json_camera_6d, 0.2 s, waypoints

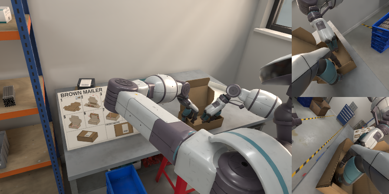R 389 160 1309, -15 74 65, -91 15 -39, 13, tips 22 34 153, 23 81 155, 8 54 93. L 242 158 1255, -25 88 41, -88 -3 -48, 4, tips 19 -49 152, 25 -95 156, 4 -51 78. Base. Camera 800, 6 -86 -51
{"right": {"position": [0.389, 0.160, 1.309], "rotation": [0.389, 0.654, -0.649, -0.908, 0.154, -0.389], "gripper": 0.013, "thumb": [0.022, 0.034, 0.153], "index": [0.023, 0.081, 0.155], "middle": [0.008, 0.054, 0.093]}, "left": {"position": [0.242, 0.158, 1.255], "rotation": [0.406, 0.483, -0.776, -0.879, -0.025, -0.476], "gripper": 0.004, "thumb": [0.019, -0.049, 0.152], "index": [0.025, -0.095, 0.156], "middle": [0.004, -0.051, 0.078]}, "base": [0.000, 0.000, 0.000]}

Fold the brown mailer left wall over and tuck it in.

{"right": {"position": [0.388, 0.174, 1.318], "rotation": [0.395, 0.645, -0.654, -0.908, 0.166, -0.384], "gripper": 0.013, "thumb": [0.023, 0.036, 0.153], "index": [0.023, 0.084, 0.156], "middle": [0.008, 0.054, 0.093]}, "left": {"position": [0.235, 0.161, 1.255], "rotation": [0.405, 0.479, -0.779, -0.880, -0.026, -0.474], "gripper": 0.000, "thumb": [0.019, -0.059, 0.148], "index": [0.026, -0.087, 0.155], "middle": [0.003, -0.050, 0.078]}, "base": [0.000, 0.000, 0.000]}
